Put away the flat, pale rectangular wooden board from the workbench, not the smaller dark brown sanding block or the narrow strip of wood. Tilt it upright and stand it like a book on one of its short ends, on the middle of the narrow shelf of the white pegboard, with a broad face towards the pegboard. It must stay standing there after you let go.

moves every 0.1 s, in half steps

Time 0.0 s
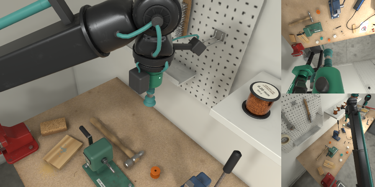C543 R507585334500600500565500424040e484547335

hold
R493508505
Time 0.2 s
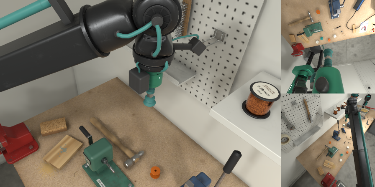C543 R507585335500600500565500424040e484547335

R480520514500498500500
R464538526500496500500
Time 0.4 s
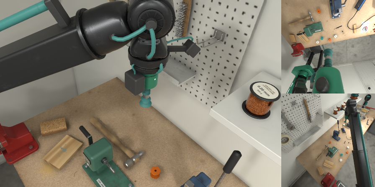C543 R504588337500600500566500425040e482549337

R449554538500494500500
R440564545500494500500
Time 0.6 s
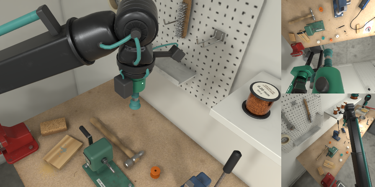C543 R500593340500600500567500426040e477555340

R435570548500494500500
R436570546500494500500
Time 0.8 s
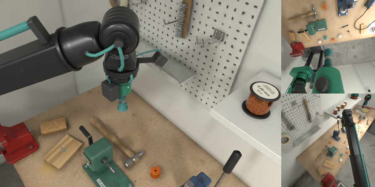C543 R491602346500600500569500428040e470562345

R436572546500494500500
R436574546500492500500
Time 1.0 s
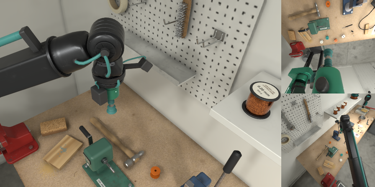C543 R484610351500600500571500430040e462569349

R436576546500492500500
R438574546500494500500
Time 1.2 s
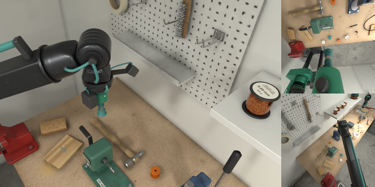C543 R477619356500600500573500432040e455577354

R438574544500494500500
R438576544500492500500
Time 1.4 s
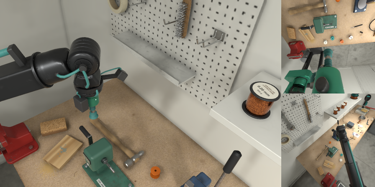C543 R470627361500600500575499434040e448585358

R440576545500494500500
R440578545502494500500
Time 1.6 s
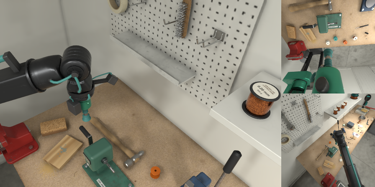C543 R464635366500600500576499435040e441592362

R440580543502492502500
R440580541500492500500
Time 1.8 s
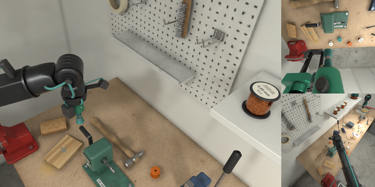C543 R457644371500600500578500438040e435600366

R444578541500494500500
R444580541500494500500
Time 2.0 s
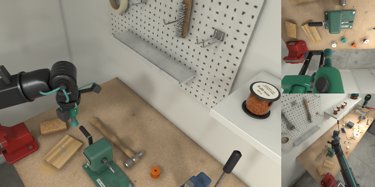C543 R451653376500600500580500440040e428608370

R447582540500494500500
R447584538500494500500
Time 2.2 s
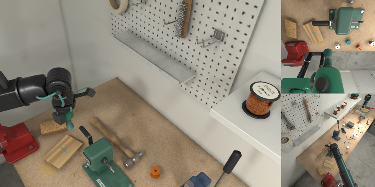C543 R445662380500600500581500442040e422616374

R447588538500494500500
R451586534500494500500
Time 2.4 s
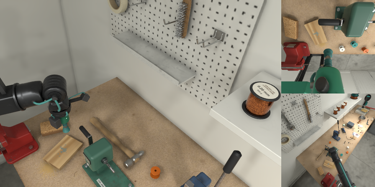C543 R439672384500600499582500443040e416625377

R455588533502492500500
R455594533502492500500
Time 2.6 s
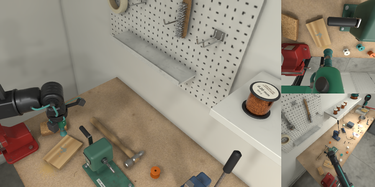C543 R434682388500600500584500446040e411633380

R460592529500494500500
R465594524500494500500
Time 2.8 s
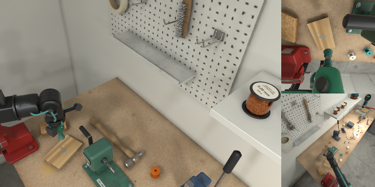C543 R430693391500600500585500448040e407642383

R471596520500494500500
R480584516
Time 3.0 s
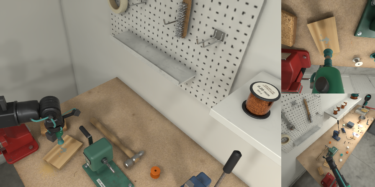C543 R427703393500600500586500450040e404651384

R489564509
R496544503
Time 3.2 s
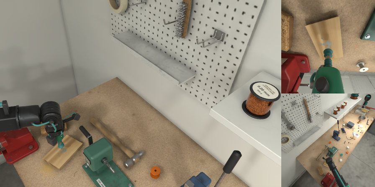C543 R426709393500600500586500450040e402657385

R498532502
R498518502
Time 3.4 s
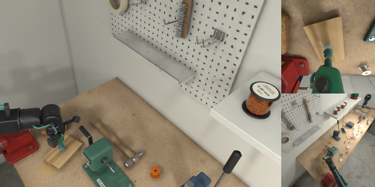C543 R426712394500600500586500450040e402660385

R498506500
hold
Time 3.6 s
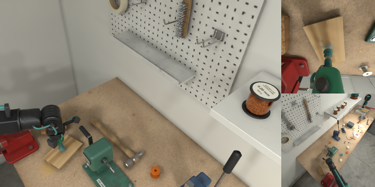C543 R426713394500600500586500450040e402661385

hold
R502500500500500500460
R502504500
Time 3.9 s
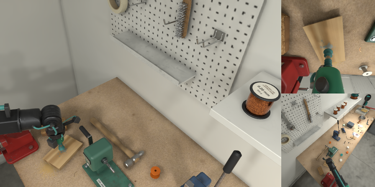C543 R426713394500600500586500450040e402661385

R502508500
R502510500
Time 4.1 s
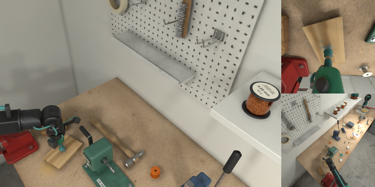C543 R426714394500600500586500450000e402662385

R502510498
R500512498
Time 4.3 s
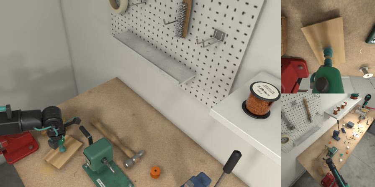C543 R426715393500600500586500450000e403663385

R500512500
R500510500
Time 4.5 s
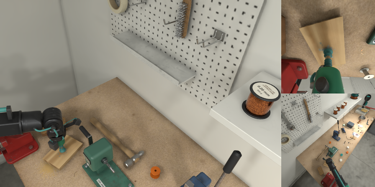C543 R426716393500600500586500450000e403664385

R500510500
R500512500
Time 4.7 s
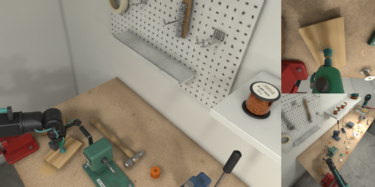C543 R426717393500600500586500450000e403665385

R500500500
hold
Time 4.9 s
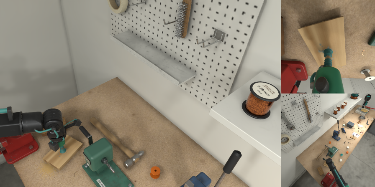C543 R426717393500600500586500450000e403665385

hold
hold
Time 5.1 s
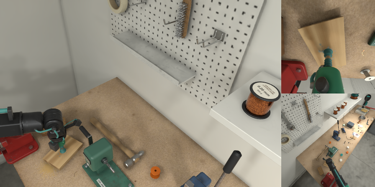C543 R426717393500600500586500450000e403665385

hold
hold
R496482503
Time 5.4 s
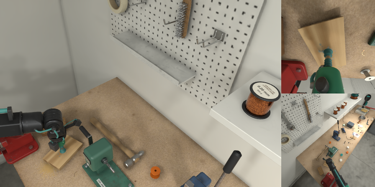C543 R426717393500600500586500450000e403665385

R489460507502502500500
R486432512507502495500
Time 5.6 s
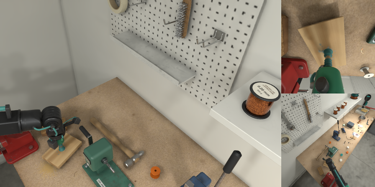C543 R425713394500600500586500449000e402661386

R492412517514504488500
R500400518520504482500
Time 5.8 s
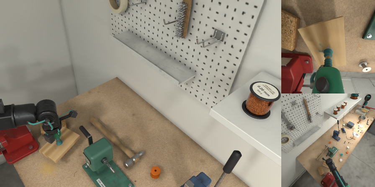C543 R424706395503600503586499449000e398653385

R510398519525504479500
R522400521527506477500
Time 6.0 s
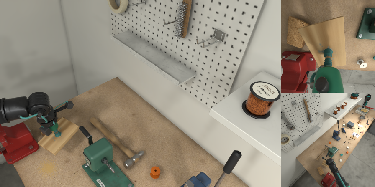C543 R425693398512598514584497447000e395645383

R529400522527506477500
R535404523527504479500
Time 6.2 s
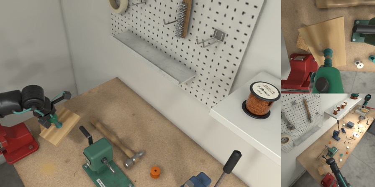C543 R428681400521595523583495444000e394637381

R541406525527504477500
R547410526527506477500
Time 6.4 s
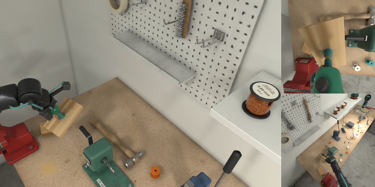C543 R432671403529590532582494442000e395630380

R551412525527506479500
R553414525525506479500
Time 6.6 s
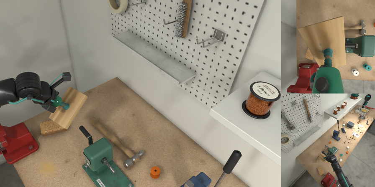C543 R438661406537584540580494440000e397624379

R557414527525506477500
R561416530527506477500
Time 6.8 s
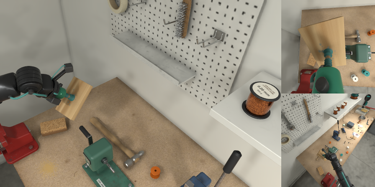C543 R442654408543579545578493438000e399620379

R563420530527504477500
R566422533527504477500
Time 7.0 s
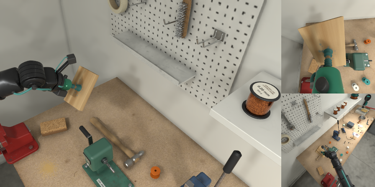C543 R451643412551567553576493435000e403616379

R568424533527506477500
R570430533527506477500
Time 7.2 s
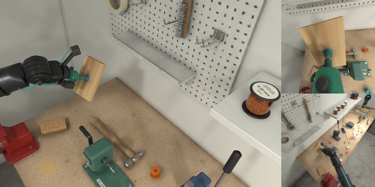C543 R458635416558557558574493433000e407613381

R572432535527506477500
R574436538527506477500
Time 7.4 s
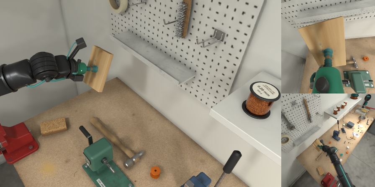C543 R466627419563546562572494431000e412611383

R576436540527506477500
R577442544525506477500
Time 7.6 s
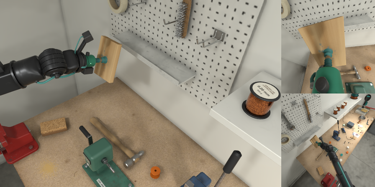C543 R475620424568534565570495429000e418610385

R581448547525504477500
R582454549527504477500
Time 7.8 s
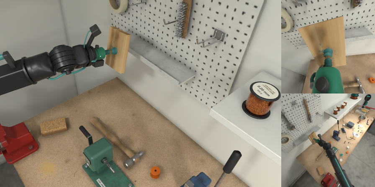C543 R483614429572522566568496427000e426609390

R582460551527506479500
R581470557520504482500
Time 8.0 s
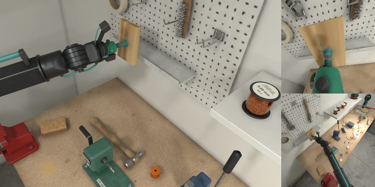C543 R490611433574512566567498426000e433610395

R579480561516504488500
R566494553509502493500
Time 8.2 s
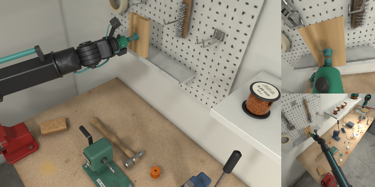C543 R502608441576502565565499424000e442611401

R549506541
R531514526
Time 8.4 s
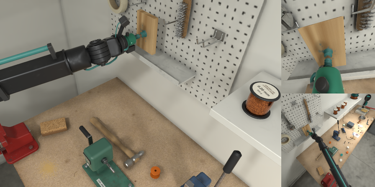C543 R507608446576500565565500424000e448613406

R518518516
R509522509
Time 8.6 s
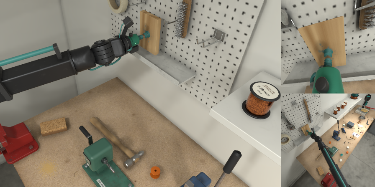C543 R509610447576500565565499424000e450614407

R505524507
R504516502
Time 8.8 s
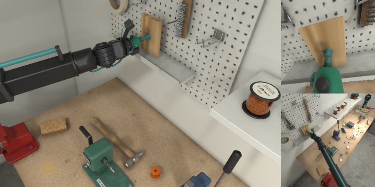C543 R510613448576500565565499424000e450617408

hold
hold
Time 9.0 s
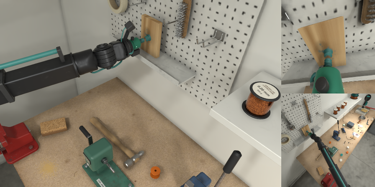C543 R511614448576500565565500424000e451617408

hold
R500500502
R500502502
